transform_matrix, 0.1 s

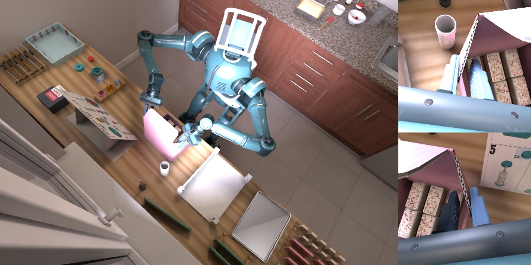R 546 -73 211, 56 32 -76, 52 -85 2, 17. L 516 168 210, 61 -18 -77, -29 -96 -1, 17. Base. Camera 887 500 1357, -39 -25 -89, -74 66 14
right matrix: 0.646 0.519 0.560 0.546 0.411 -0.854 0.319 -0.073 0.644 0.024 -0.765 0.211; gripper: 0.017
left matrix: 0.739 -0.287 0.610 0.516 -0.226 -0.958 -0.178 0.168 0.635 -0.006 -0.772 0.210; gripper: 0.017
base: 0.000 0.000 0.000

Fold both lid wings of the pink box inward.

right matrix: 0.574 0.646 0.503 0.543 0.506 -0.763 0.402 -0.088 0.644 0.024 -0.765 0.225
left matrix: 0.693 -0.437 0.573 0.508 -0.344 -0.899 -0.269 0.180 0.633 -0.011 -0.774 0.225
